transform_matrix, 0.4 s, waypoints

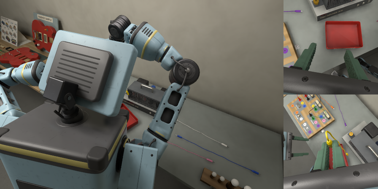R 486 -2 477, 39 41 -83, 71 -71 -1, 9. L 411 136 268, 33 -47 -82, -82 -58 0, 60. Base. Camera -167 -292 864, 70 15 -70, 20 -98 -1
right matrix: 0.587 0.709 0.392 0.486 0.581 -0.706 0.406 -0.002 0.564 -0.011 -0.826 0.477; gripper: 0.009
left matrix: 0.471 -0.816 0.334 0.411 -0.666 -0.578 -0.471 0.136 0.578 -0.001 -0.816 0.268; gripper: 0.060
base: 0.000 0.000 0.000

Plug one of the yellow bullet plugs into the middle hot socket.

right matrix: 0.587 0.709 0.391 0.486 0.581 -0.706 0.406 -0.001 0.564 -0.011 -0.826 0.477; gripper: 0.000
left matrix: 0.471 -0.816 0.334 0.411 -0.666 -0.578 -0.472 0.137 0.578 0.000 -0.816 0.268
base: 0.019 0.066 0.002
